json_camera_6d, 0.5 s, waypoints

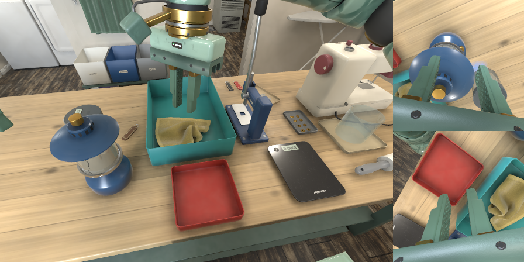R -23 -54 347, -7 77 63, -85 -38 37, 22. L -346 -22 309, 0 70 72, -90 -31 30, 46. Base. Head -14 46. Camera 553, 0 -70 -72
{"right": {"position": [-0.023, -0.054, 0.347], "rotation": [-0.523, 0.508, -0.684, -0.849, -0.379, 0.368], "gripper": 0.022}, "left": {"position": [-0.346, -0.022, 0.309], "rotation": [-0.434, 0.645, -0.630, -0.901, -0.310, 0.303], "gripper": 0.046}, "base": [0.000, 0.000, 0.000], "head": [-0.249, 0.800]}

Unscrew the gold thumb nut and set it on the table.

{"right": {"position": [-0.003, -0.052, 0.352], "rotation": [-0.955, -0.151, -0.254, -0.070, -0.719, 0.691], "gripper": 0.018}, "left": {"position": [-0.293, -0.056, 0.379], "rotation": [-0.907, 0.304, -0.291, -0.421, -0.652, 0.630], "gripper": 0.046}, "base": [0.000, 0.000, 0.000], "head": [-0.249, 0.800]}
